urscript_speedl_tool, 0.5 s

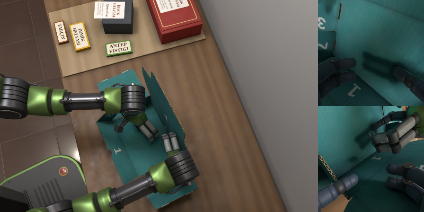R 34 1117 284, -17 69 71, -17 -73 66, 42, tips 0 -28 128, 12 31 131, -12 31 130. L -43 1176 342, 34 87 -36, -61 49 63, 57, tips 0 44 133, 12 -30 131, -12 -30 131. Base. Camera 1208, 0 94 35, 100 0 0

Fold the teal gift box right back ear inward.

speedl(in_tool([0.001, 0.001, 0.000, 0.00, 0.00, 0.00]), a=5) # right
rq_move(139) # right
set_thumb([0.000, -0.004, 0.000]) # right
set_index([0.000, 0.000, 0.000]) # right
set_middle([0.000, 0.000, 0.002]) # right
speedl(in_tool([0.126, -0.006, -0.183, 0.58, 0.15, -0.17]), a=5) # left
rq_move(164) # left
set_thumb([0.000, -0.045, -0.007]) # left
set_index([0.000, 0.000, 0.000]) # left
set_middle([0.000, 0.000, 0.000]) # left
set_base([0.000, 0.000, 0.000])
